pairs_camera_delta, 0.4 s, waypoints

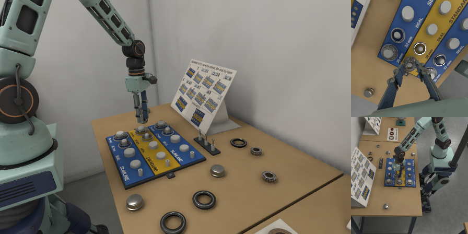R -142 -4 905, 6 91 41, -32 41 -86, 39. Base. Camera 435, -6 -91 -40

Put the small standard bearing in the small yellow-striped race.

position x=+19 y=+35 z=-49 rotation rx=-0.3 ry=+0.0 rz=+0.0 grip=-10 | base forward=+0 left=+0 turn_left=+0.0
